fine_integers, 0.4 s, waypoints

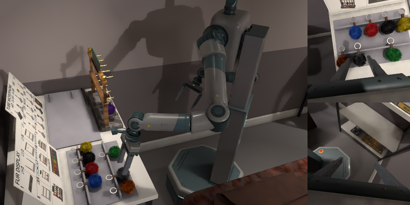R 259 -65 742, 24 54 -80, 96 -22 14, 128. L 261 783 871, 18 19 -96, 73 -68 0, 68. Base. Camera -236 1556 1828, 35 -76 -54, -90 -44 5
25950,-6459,74164,-21079,-17588,-8161,12800,26052,78270,87119,-27619,-12004,-3682,6792,0,0,0

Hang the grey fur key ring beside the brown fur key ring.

25951,-6446,74163,-21077,-17587,-8166,12800,26099,77908,81281,-27688,-11892,-3683,6792,-7,-1,0
